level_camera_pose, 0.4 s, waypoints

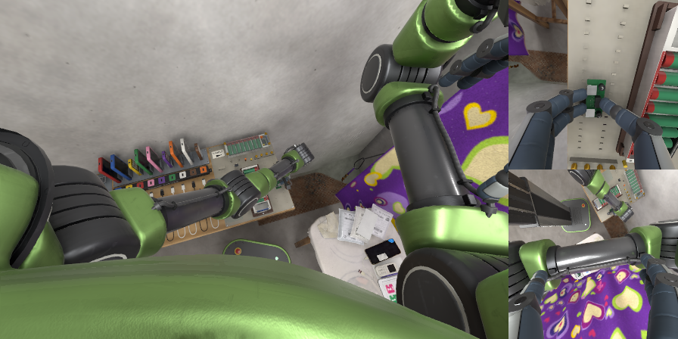R 243 192 138, 0 100 0, 17 0 99, 126, tips 0 -75 146, 12 74 147, -12 74 147. L 108 933 355, -1 100 0, -96 -1 -28, 16, tips 0 17 145, 12 -16 146, -12 -16 146. Base. Head 10 66. Camera 1814, 0 91 41, 100 0 0
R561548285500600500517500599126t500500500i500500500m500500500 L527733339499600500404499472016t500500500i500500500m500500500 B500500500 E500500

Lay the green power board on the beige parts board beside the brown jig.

R561548284500600500517500599126 L527734339500600500404500472001t500494498i500505498m500506498
